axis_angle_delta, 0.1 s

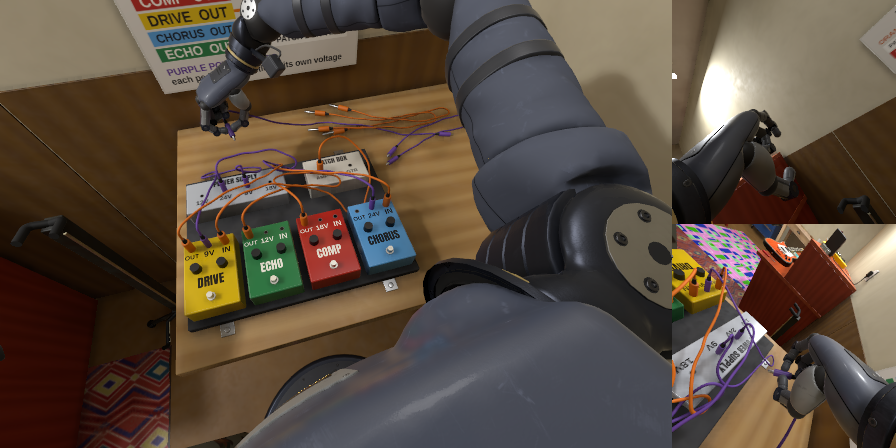R 626 -147 113, 2 7 -100, 19 98 7, 0, tips 18 35 107, 20 55 108, 7 45 63, -10 43 56, -22 42 51. L 521 285 228, 86 0 -50, -50 0 -86, 33, tips 15 -13 110, 15 -80 110, 7 -43 74, -10 -40 66, -21 -39 60. Base. Head -36 58. Camera 106 -41 533, 43 -31 -85, -59 -81 0

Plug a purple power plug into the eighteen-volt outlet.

right position: -0.3 0.0 1.3; rotation: -0.18 -0.62 0.77 9.1; thumb: 0.1 1.0 -0.5; index: 0.1 -0.8 -0.5; middle: 0.0 0.0 0.0; ring: 0.0 0.0 0.0; little: 0.0 0.0 0.0
left position: 0.0 0.0 0.0; gripper: 3.4; thumb: 0.0 0.0 0.0; index: -0.1 -0.1 0.0; middle: 0.0 0.0 0.0; ring: 0.0 0.0 -0.1; little: 0.0 0.0 0.0
base: 0.0 0.0 0.0
head: 0.1 -0.1
